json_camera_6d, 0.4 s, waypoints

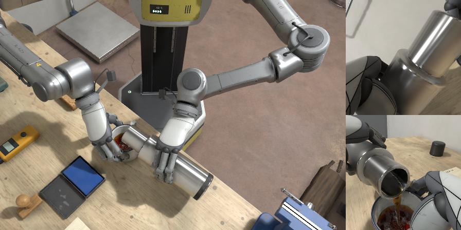R -143 77 832, 43 45 78, 6 85 -53, 75, tips 11 5 134, 25 97 135, 7 96 135, -11 92 131. L -14 142 764, -3 89 46, 41 -41 81, 51, tips 13 -16 133, 25 -81 134, 7 -85 135, -11 -91 131. Camera 806, 7 -53 -84
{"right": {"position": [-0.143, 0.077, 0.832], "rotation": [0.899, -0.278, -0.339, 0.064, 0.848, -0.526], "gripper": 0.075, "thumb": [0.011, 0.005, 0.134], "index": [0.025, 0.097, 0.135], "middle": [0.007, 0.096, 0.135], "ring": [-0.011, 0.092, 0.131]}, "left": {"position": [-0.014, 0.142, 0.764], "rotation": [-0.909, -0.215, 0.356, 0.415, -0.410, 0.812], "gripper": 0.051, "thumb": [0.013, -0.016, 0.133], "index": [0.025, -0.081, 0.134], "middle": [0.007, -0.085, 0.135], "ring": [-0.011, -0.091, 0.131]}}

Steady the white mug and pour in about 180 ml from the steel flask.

{"right": {"position": [-0.144, 0.077, 0.832], "rotation": [0.898, -0.279, -0.339, 0.064, 0.847, -0.528], "gripper": 0.060, "thumb": [0.010, 0.017, 0.134], "index": [0.024, 0.089, 0.135], "middle": [0.007, 0.092, 0.135], "ring": [-0.011, 0.092, 0.131]}, "left": {"position": [-0.018, 0.142, 0.769], "rotation": [-0.921, -0.314, 0.231, 0.360, -0.456, 0.814], "gripper": 0.036, "thumb": [0.012, -0.062, 0.119], "index": [0.023, -0.059, 0.130], "middle": [0.007, -0.073, 0.132], "ring": [-0.010, -0.083, 0.130]}}
